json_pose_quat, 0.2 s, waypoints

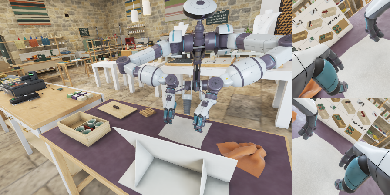R 619 -201 893, 2 -1 -100, 97 -23 2, 42, tips 21 27 153, 29 89 154, 6 89 154. L 687 -22 894, 1 0 -100, -88 48 -1, 42, tips 21 -27 153, 30 -89 155, 6 -89 155. Base. Camera 1463 -105 1421, -88 -26 -39, -24 97 -11
{"right": {"position": [0.619, -0.201, 0.893], "rotation": [0.007, 0.784, 0.621, 0.005], "gripper": 0.042, "thumb": [0.021, 0.027, 0.153], "index": [0.029, 0.089, 0.154], "middle": [0.006, 0.089, 0.154]}, "left": {"position": [0.687, -0.022, 0.894], "rotation": [0.004, -0.509, 0.861, -0.005], "gripper": 0.042, "thumb": [0.021, -0.027, 0.153], "index": [0.030, -0.089, 0.155], "middle": [0.006, -0.089, 0.155]}, "base": [0.000, 0.000, 0.000]}

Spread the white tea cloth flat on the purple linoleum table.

{"right": {"position": [0.620, -0.201, 0.888], "rotation": [0.007, 0.783, 0.622, 0.004], "thumb": [0.021, 0.026, 0.153], "middle": [0.006, 0.088, 0.154]}, "left": {"position": [0.687, -0.022, 0.888], "rotation": [0.003, -0.509, 0.861, -0.005]}}
